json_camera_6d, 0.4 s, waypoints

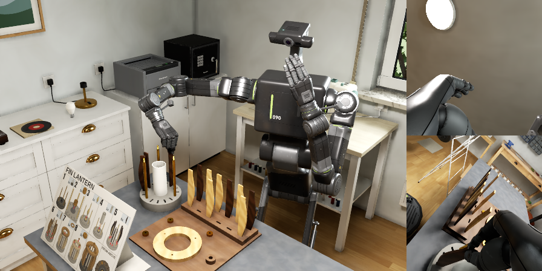R -137 64 1750, 2 90 43, 71 29 -64, 0, tips 15 37 125, 17 53 126, 6 45 62, -10 43 56, -22 42 51. L 329 -245 1477, -34 -81 47, 22 42 88, 96, tips 15 12 123, 21 -106 124, 4 -106 125, -13 -107 122, -28 -104 102. Base. Camera 1885, 0 -90 -44
{"right": {"position": [-0.137, 0.064, 1.750], "rotation": [0.704, -0.317, 0.635, 0.710, 0.286, -0.644], "gripper": 0.000, "thumb": [0.015, 0.037, 0.125], "index": [0.017, 0.053, 0.126], "middle": [0.006, 0.045, 0.062], "ring": [-0.010, 0.043, 0.056], "little": [-0.022, 0.042, 0.051]}, "left": {"position": [0.329, -0.245, 1.477], "rotation": [0.914, -0.404, -0.033, 0.216, 0.417, 0.883], "gripper": 0.096, "thumb": [0.015, 0.012, 0.123], "index": [0.021, -0.106, 0.124], "middle": [0.004, -0.106, 0.125], "ring": [-0.013, -0.107, 0.122], "little": [-0.028, -0.104, 0.102]}, "base": [0.000, 0.000, 0.000]}

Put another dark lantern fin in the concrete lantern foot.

{"right": {"position": [-0.138, 0.069, 1.752], "rotation": [0.705, -0.316, 0.635, 0.709, 0.286, -0.645], "gripper": 0.000, "thumb": [0.016, 0.041, 0.124], "index": [0.018, 0.050, 0.125], "middle": [0.006, 0.045, 0.062], "ring": [-0.010, 0.043, 0.056], "little": [-0.021, 0.042, 0.051]}, "left": {"position": [0.329, -0.245, 1.477], "rotation": [0.914, -0.404, -0.034, 0.216, 0.416, 0.883], "gripper": 0.096, "thumb": [0.015, 0.012, 0.123], "index": [0.021, -0.106, 0.124], "middle": [0.004, -0.106, 0.125], "ring": [-0.013, -0.107, 0.122], "little": [-0.028, -0.104, 0.102]}, "base": [0.000, 0.000, 0.000]}
